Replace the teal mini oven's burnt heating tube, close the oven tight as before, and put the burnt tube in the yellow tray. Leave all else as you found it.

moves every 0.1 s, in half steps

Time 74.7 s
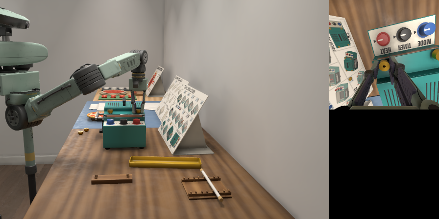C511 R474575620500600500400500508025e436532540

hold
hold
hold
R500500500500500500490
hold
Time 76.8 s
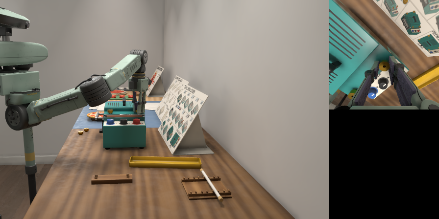C511 R474575620500600500584500446024e441543541

R500498500500376500500e496490499
R500498500500374500500
R500498500500376500500e496492499
R500498500500372500500e498496498
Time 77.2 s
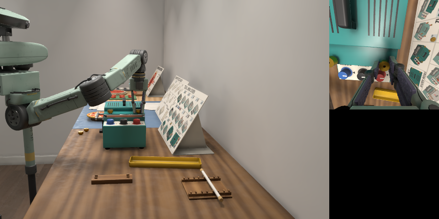C511 R474575620500600500595500531024e441543541

R500498500500376500500e500500500
R500498500500372500500e497498496
R500498500500376500500
R500498500500376500500e498496498
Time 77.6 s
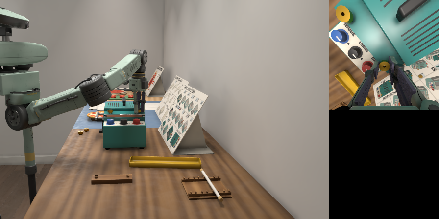C511 R474575620500600500536500593024e441543541

R500498500500374500500e500500500
R500498500500376500500e496492499
R500498500500374500500e500500500
R500498500500374500500
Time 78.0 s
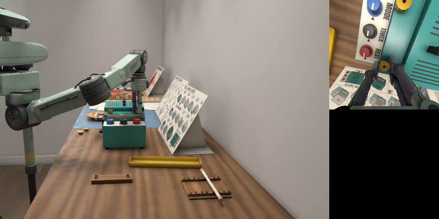C511 R474575620500600500451500587024e441542541

R500498500500382500500
R500498500500424500500
R500498500500470500500
hold
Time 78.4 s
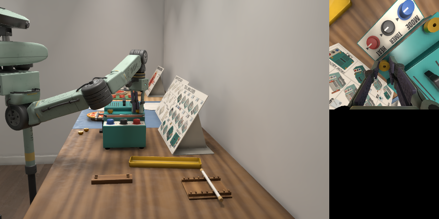C511 R474575620500600500418500557024e442546542

hold
R500498500500550500510
R500498500500600500500
R500498500500624500500
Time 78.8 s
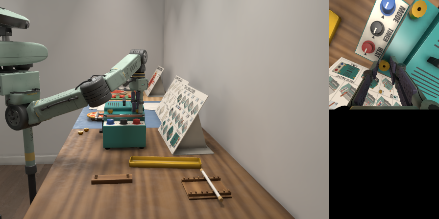C511 R474575620500600500450500587032e442544541

R500500500500626502500
R500500500500626500500e481460495
R500500498500626500500
R498498498500628500500
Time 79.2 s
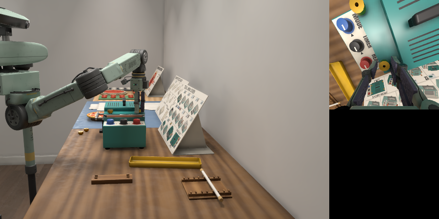C511 R474575620500600500535500593034e438536541

R500500500502628500500e489484498
R500500500502628500500e496492499
R500502500500626500500e502506500
R500500500500626500500e498496500
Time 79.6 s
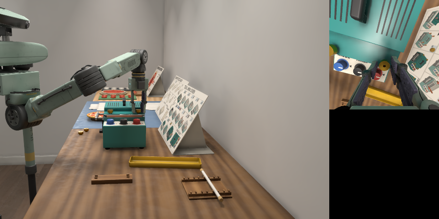C511 R474575620500600500595500530034e437533540

R500500502500628500500e502504502
R500498500500626500500e502504500
R500500500500630500500e502504500
R500500500500626500500e500500500
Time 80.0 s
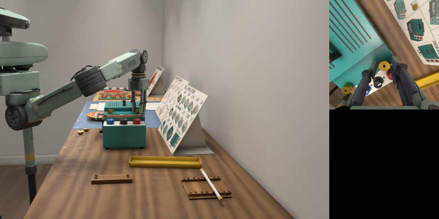C511 R474575620500600500583500444034e437534540

R500500500500626500500e500498500
R500500500500626500500e500498500
R500500500500630500500e498498500
R500500500500626500500e498498500
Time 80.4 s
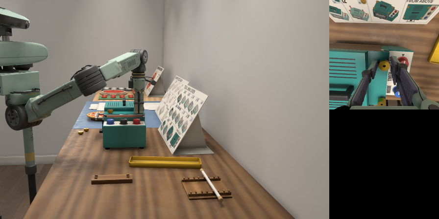C511 R474575620500600500508500400034e437533540

R502500500500626500500e498498498
R502500500500626500500e504506499
R500500500500628500494e500500500
R500500500500626500500e502502502
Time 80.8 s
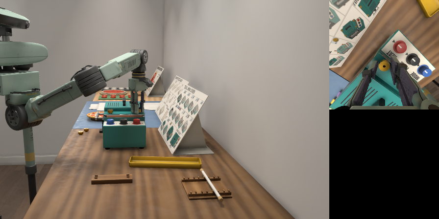C511 R474575620500600500428500431031e437534540

R500500500500610500488e500500500
R500500500500530500500
R500500500500438500500
R500500500500384500500
